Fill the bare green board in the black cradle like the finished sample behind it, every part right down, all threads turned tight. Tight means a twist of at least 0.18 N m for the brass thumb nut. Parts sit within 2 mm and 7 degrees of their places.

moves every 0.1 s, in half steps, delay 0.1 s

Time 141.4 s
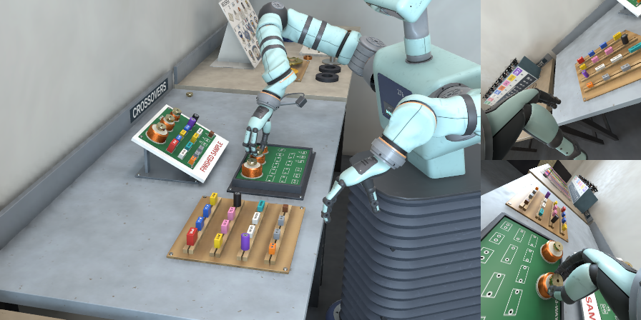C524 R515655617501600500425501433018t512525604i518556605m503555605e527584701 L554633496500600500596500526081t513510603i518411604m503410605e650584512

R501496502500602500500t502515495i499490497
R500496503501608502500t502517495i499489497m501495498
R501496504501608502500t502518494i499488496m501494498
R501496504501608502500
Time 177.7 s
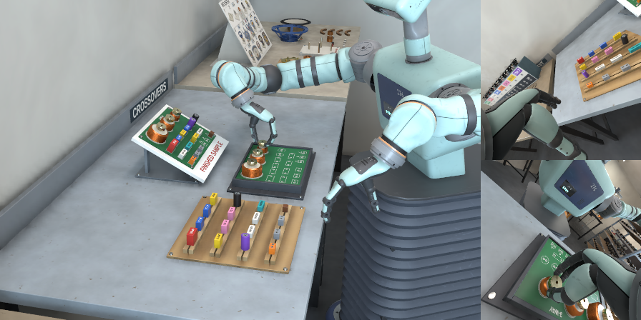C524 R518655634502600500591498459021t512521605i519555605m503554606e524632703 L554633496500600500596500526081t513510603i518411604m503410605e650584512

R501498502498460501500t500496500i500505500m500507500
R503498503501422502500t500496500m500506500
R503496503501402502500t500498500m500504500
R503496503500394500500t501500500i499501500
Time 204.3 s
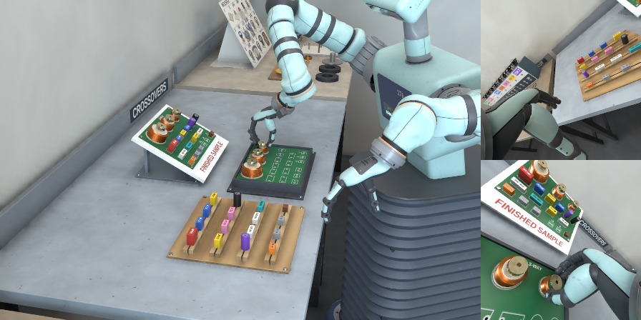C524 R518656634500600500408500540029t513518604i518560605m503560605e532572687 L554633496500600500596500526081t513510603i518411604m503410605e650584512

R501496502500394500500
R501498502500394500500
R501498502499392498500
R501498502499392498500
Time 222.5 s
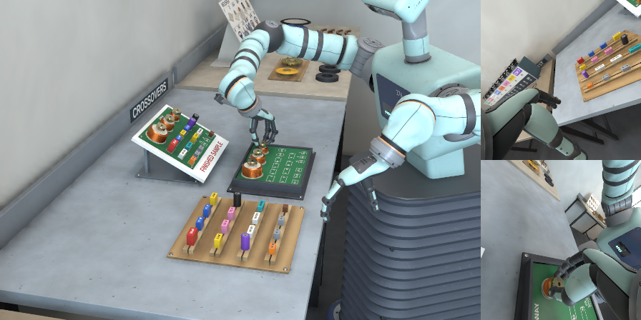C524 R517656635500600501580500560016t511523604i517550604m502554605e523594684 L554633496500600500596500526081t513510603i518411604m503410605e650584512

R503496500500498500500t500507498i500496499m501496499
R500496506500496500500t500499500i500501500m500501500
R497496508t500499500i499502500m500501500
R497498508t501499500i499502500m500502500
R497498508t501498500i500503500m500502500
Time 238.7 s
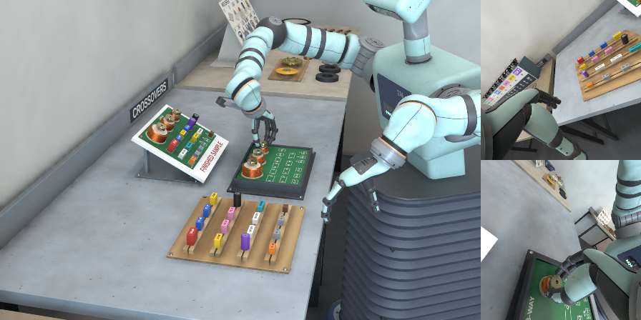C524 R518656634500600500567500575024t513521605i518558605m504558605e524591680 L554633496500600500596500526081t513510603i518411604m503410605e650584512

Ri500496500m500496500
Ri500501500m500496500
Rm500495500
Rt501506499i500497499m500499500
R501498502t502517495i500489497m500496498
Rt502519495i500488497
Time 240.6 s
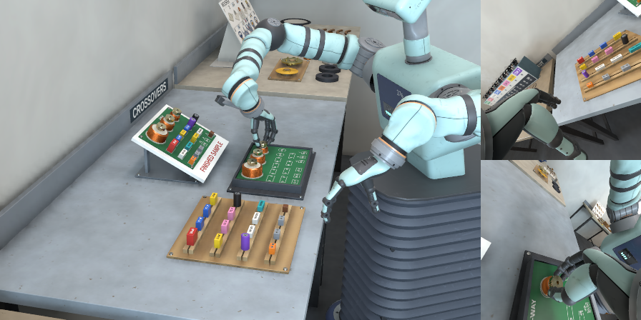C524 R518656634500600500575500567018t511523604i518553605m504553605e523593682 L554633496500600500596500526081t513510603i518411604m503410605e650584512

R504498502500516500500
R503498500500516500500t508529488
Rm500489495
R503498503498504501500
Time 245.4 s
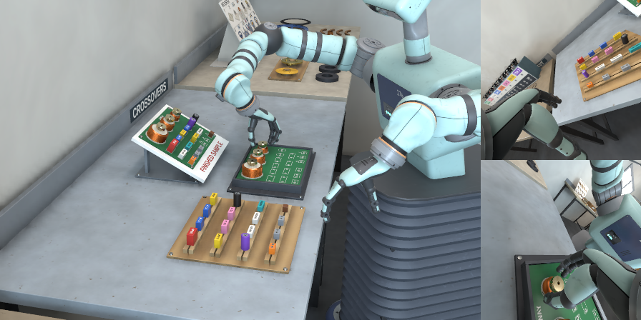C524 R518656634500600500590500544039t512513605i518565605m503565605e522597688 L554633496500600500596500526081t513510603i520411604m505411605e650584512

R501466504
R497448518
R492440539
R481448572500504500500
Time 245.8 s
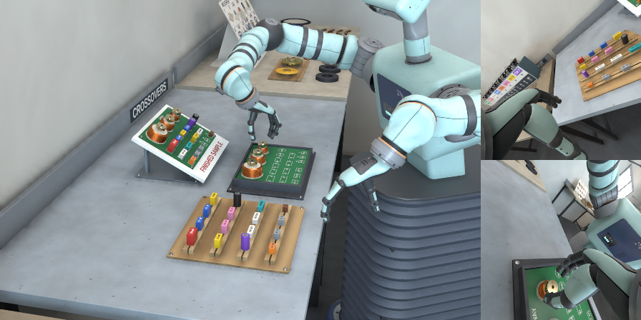C524 R517650636500600500590500544039t512513605i518565605m503565605e523593689 L554633496500600500596500526081t513510603i520411604m506411605e650584512

R472464602500506500500
R468476616500508500500
R468482618502508499500
R468484618502508499500
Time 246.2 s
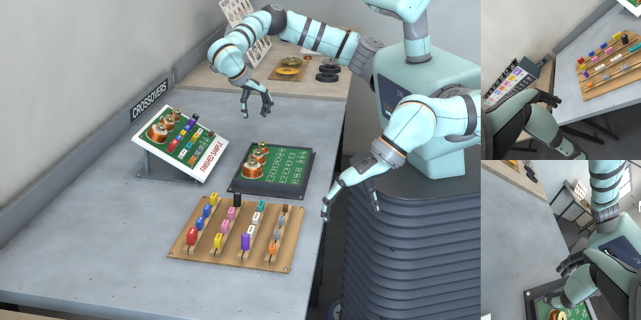C524 R512641655499600499592501540039t512513605i518565605m503565605e527586705 L554633496500600500596500526081t513510603i520411604m506411605e650584512

R468482618500508500500
R468484618501508502500
R467484617503508500500
R467484617503508500500
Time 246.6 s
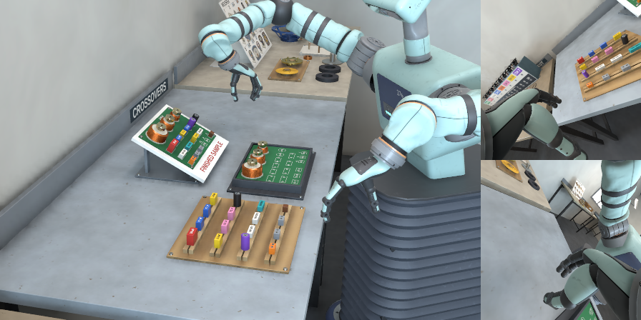C524 R504638684500600499594500533039t512513605i518565605m503565605e535581723 L554633496500600500596500526081t513510603i520411604m506411605e650584512

R467484617503508500500
R469484613501508502500
R472484602
R477486586503502500500
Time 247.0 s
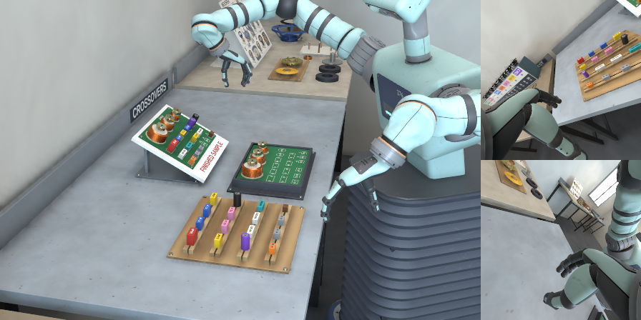C524 R497635705500600499596500528039t512513605i518565605m503565605e539579728 L554633496500600500596500526081t513510603i520411604m506411605e650584512

R481488570
R485492550
R492494534
R497494518
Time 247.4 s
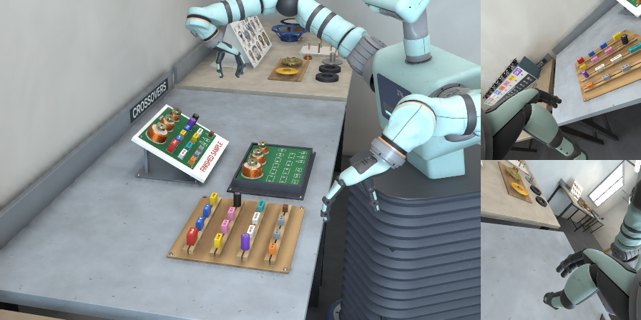C524 R493633721501600499596500527039t512513605i518565605m503565605e540577728 L554633496500600500596500526081t513510603i520411604m506411605e650584512

hold
hold
hold
hold
hold
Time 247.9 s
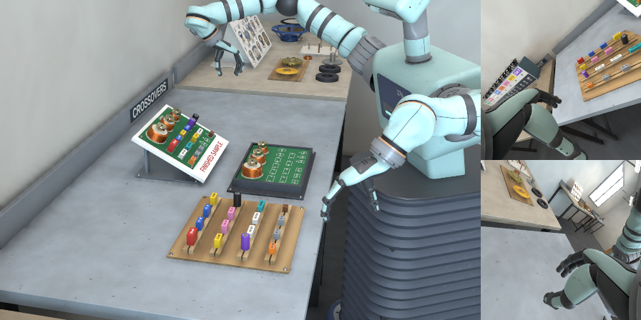C524 R492633723500600500596500527039t512513605i518565605m503565605e540577728 L554633496500600500596500526081t513510603i520411604m506411605e650584512

R503500500
hold
R503498500
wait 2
B499504496
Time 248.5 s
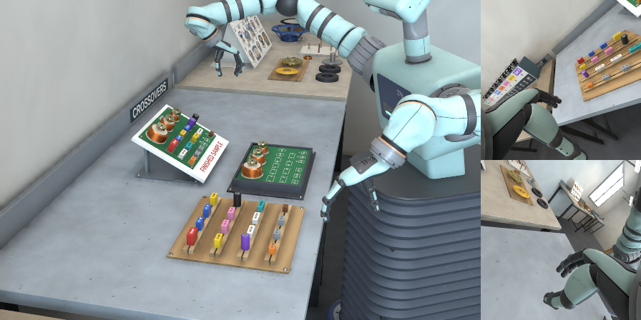C524 R492633723500600500596500527039t512513605i518565605m503565605e540577728 L554633496500600500596500526081t513510603i520411604m506411605e650584512

B497514486
B494528472
B491541459
B490550449
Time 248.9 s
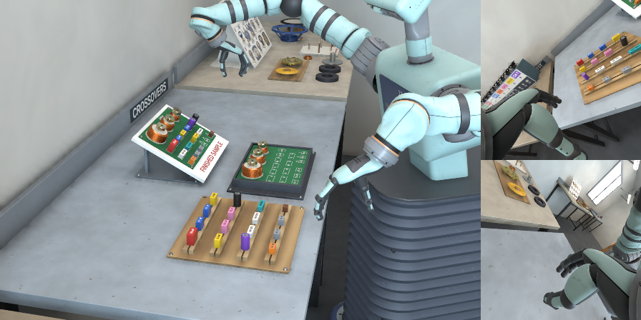C524 R501634725501600500598499521039t512513605i518565605m503565605e553577725 L549632495500600500598500520081t513510603i520411604m506411605e645584501

B490555443
B489556443
B490552448
B492543456
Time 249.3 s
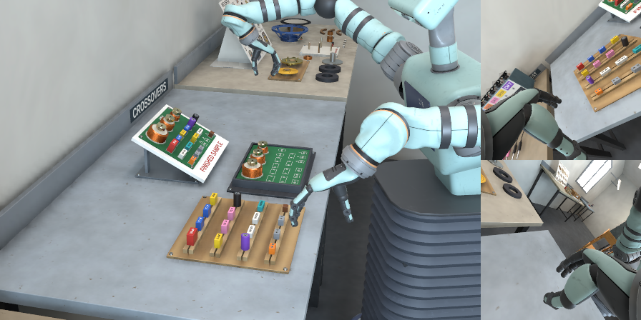C524 R528633723500600500600500504039t512513605i518565605m503565605e578577716 L537633488500600500600500504081t513510603i520411604m506411605e631584479

B494531468
B496517482
hold
hold
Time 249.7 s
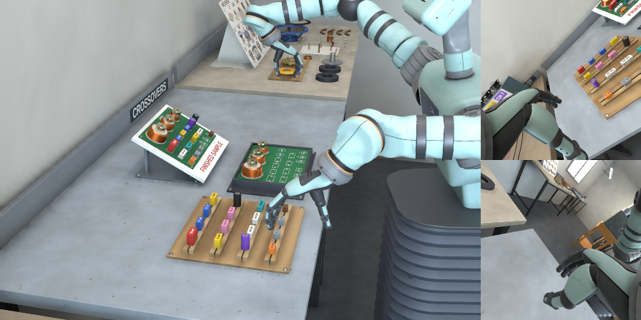C524 R540632720500600500600500496039t512513605i518565605m503565605e586577712 L529633486500600501600500495081t513510603i520411604m506411605e625584472

hold
hold
hold
hold
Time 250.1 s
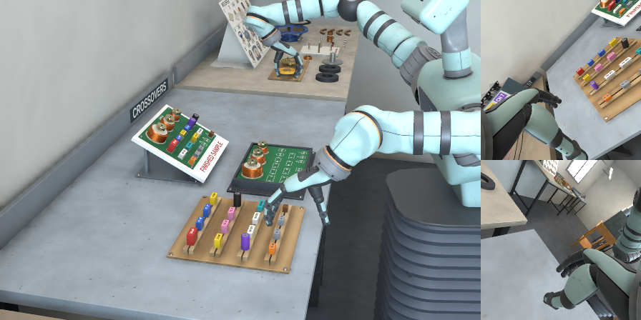C524 R539633722500600500600500496039t512513605i518565605m503565605e587577712 L529633488500600500600500496081t513510603i520411604m506411605e625584472

hold
hold
L502500517t500498501i500505501m500503500
L502504533t500492501i500511501m500508500
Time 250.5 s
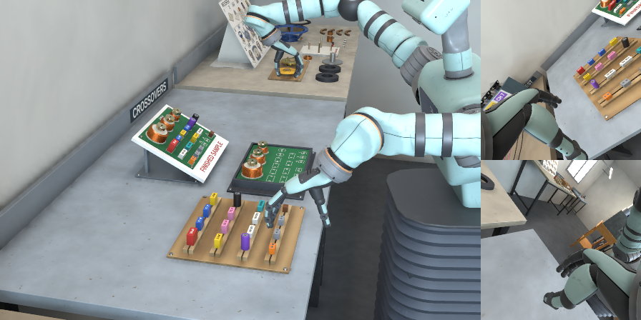C524 R540633721500600500600500496039t512513605i518565605m503565605e587577712 L529633487500600500600500496081t513510603i520411604m506411605e625584472

L501510555t500488501i500514501m500512500
L501514577500502500500t500488501i500512500m500512500
L501518598500506500500i500511500m500512500
L501522613500510500500t500494499i500511500m500512500
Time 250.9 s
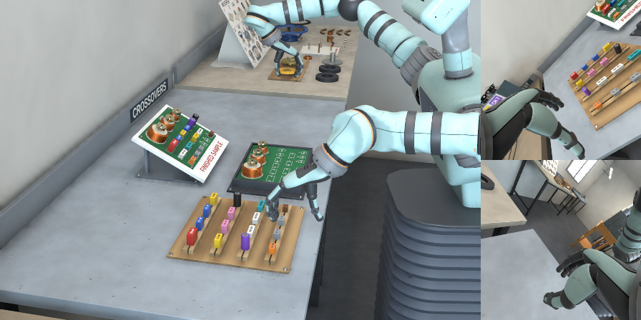C524 R540633721500600500600500496039t512513605i518565605m503565605e587577712 L529636501500600500600500495062t513499606i520426605m505423605e620586472

L501522619501510502500t500497498i500512500m500512500
L501522619501512502500t500493499i500510500m500512500
L501524619500512500500t500489500i500505500m500505500
L501524616502512499500t500488500i500503500m500505500e397550522
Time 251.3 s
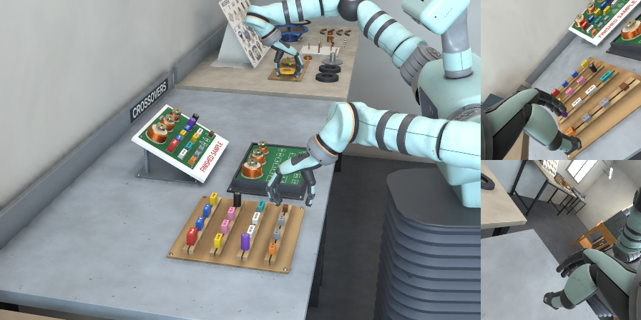C524 R540633722500600500600500496039t512513605i518565605m503565605e587577712 L529641524500600499599500487045t513494605i520438606m505435605e608593471

L500526609503510500500t500499500m500501500e402542530
L501532598501508502500t500493499i500506499m500507499e408544538
L504540571t500499500i500501500m500502500
L503546543t500495500
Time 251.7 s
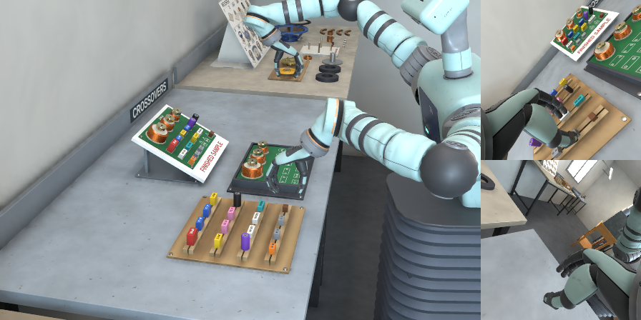C524 R539633722500600500600500496039t512513605i518565605m503565605e587577712 L529648548500600500598500480033t513486605i520441605m505440605e587603477

L503540519t500492499i500502499m500503499
L503528503500502500500t500498500i500498500m500499500
hold
L502502499
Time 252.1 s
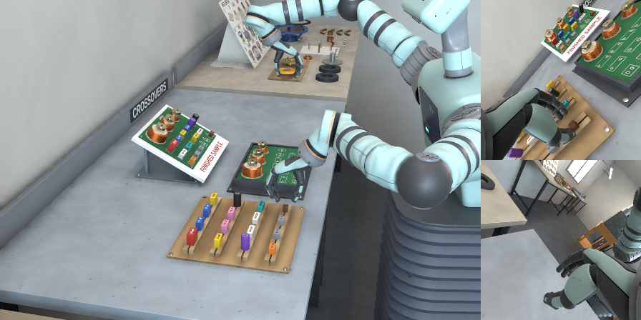C524 R540633722500600500600500496039t512513605i518565605m503565605e587577712 L529657554500600500598500479024t513479604i520443605m505443605e581609480

Li500499500
hold
L503496500
hold
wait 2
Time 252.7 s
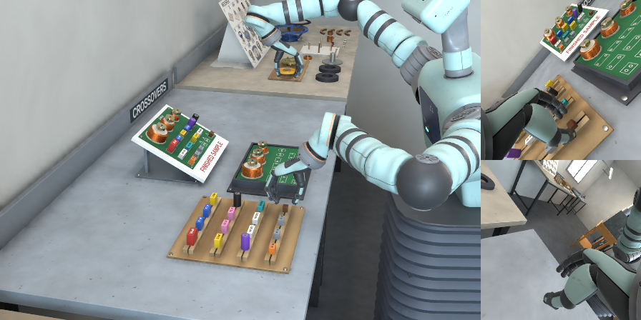C524 R540633722500600500600500496039t512513605i518565605m503565605e587577712 L529657554500600500598500479027t513481604i520441605m505441605e581609480

hold
L502506499t500498500i500501500m500502500
L502514499t500495500i500504500m500505500
L502516499500498500500
L502512499t500495500i500504500m500505500
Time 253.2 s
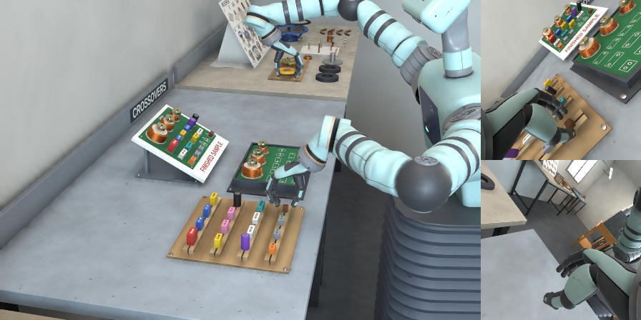C524 R540633722500600500600500496039t512513605i518565605m503565605e587577712 L529660554500600500598500479022t513478604i520443605m505444605e581610480

L503506500t500496500i500504500m500505500
Lt500496500i500504500m500505500
Lt500496500i500504500m500505500
Lt500496500i500505500m500505500
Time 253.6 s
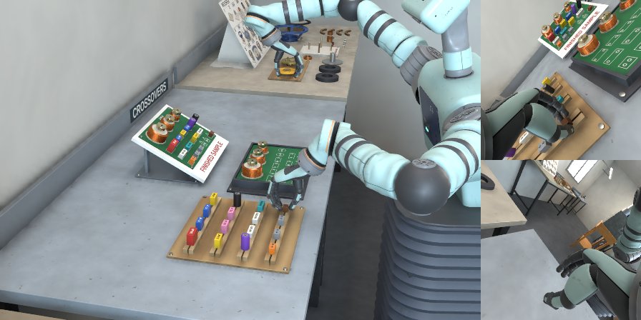C524 R540633722500600500600500496039t512513605i518565605m503565605e587577712 L529661554500600500598500480012t513473604i520447605m505449605e581611480

Lt500496500m500505500
Lt500501500i500505500m500500499
Lt500496499i500501500m500502499
L503494497t500491497i499502499m500504498
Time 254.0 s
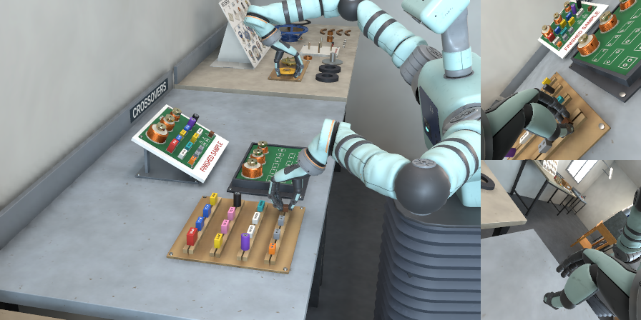C524 R540633722500600500600500496039t512513605i518565605m503565605e587577712 L529661554500600500598500480010t513473605i520451606m506451606e581611480

L503482497
L503466500i499504498m499505498
L504446507
L507432520
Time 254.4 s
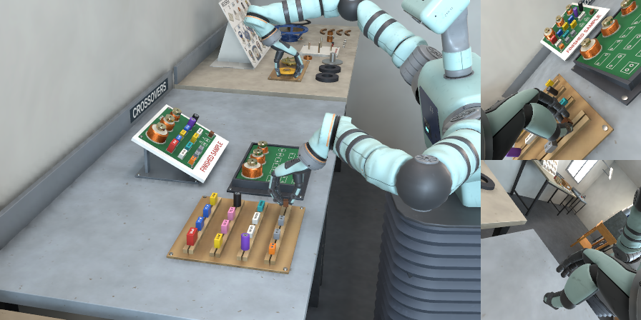C524 R540633721500600500600500496039t512513605i518565605m503565605e587577712 L529655554500600500598500480008t513471604i520450605m505452606e581608480

L513440558m500505498
L522458595
L525478614
L526492618t500491497i500501500m500507497
